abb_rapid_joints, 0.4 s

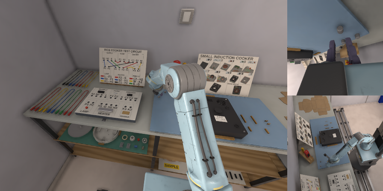R joints -25 40 -3 88 -45 51 -111, 650 169 61, 34 -28 -90, 62 79 0, 25. Torso joints 404. Base. Camera 23 197 598, 74 12 -67, 16 -99 0
MoveAbsJ [-24.8,39.9,-2.8,88.1,-44.8,50.7,-110.8], vmax, fine, tool0;
g_MoveTo 24.6;
Set_torso [403.6];
Set_base [0.0,0.0,0.0];

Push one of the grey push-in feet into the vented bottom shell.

MoveAbsJ [-48.0,45.6,-28.2,97.6,-65.8,36.4,-74.5], vmax, fine, tool0;
Set_base [0.1,-0.2,0.0];
